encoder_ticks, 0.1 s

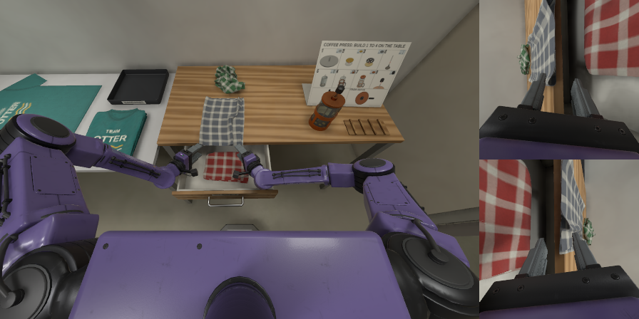R joints 58 33 69 101 -53 58 6, 513 2 858, 82 48 -31, 27 16 95, 45. L joints 98 39 17 109 -69 64 48, 514 201 859, 81 -46 -37, -32 19 -93, 45. Torso joints 824. Base. Head 0 62. Camera 114 0 1522, 47 0 -88, 0 -100 0
2713,2420,2837,3197,1447,2703,2121,45,3165,2491,2245,3286,1260,2777,2593,45,824,0,0,2048,2049,2754

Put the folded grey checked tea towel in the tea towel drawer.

2717,2412,2840,3177,1455,2689,2132,45,3160,2477,2255,3267,1271,2767,2605,45,824,0,0,2048,2049,2754
